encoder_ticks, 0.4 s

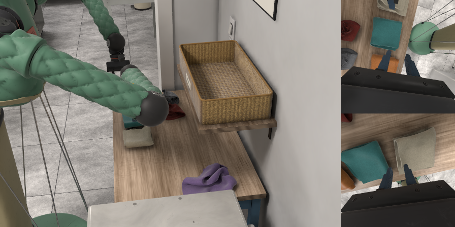R joints 66 18 -104 113 60 -84 100, 500 100 867, 0 -7 -100, 1 -100 7, 30. L joints 84 74 -123 135 69 -44 -27, 449 278 940, 1 -38 -93, -100 -1 0, 38. Torso joints 856. Base. Camera 495 -1550 1871, 9 85 -52, 99 -12 -3
2797,2254,863,3330,2733,1091,3181,30,3001,2891,650,3583,2838,1542,1739,38,856,0,0,2048

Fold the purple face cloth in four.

2815,2322,860,3372,2730,1106,3156,34,3001,2890,650,3584,2836,1542,1741,38,856,0,0,2048
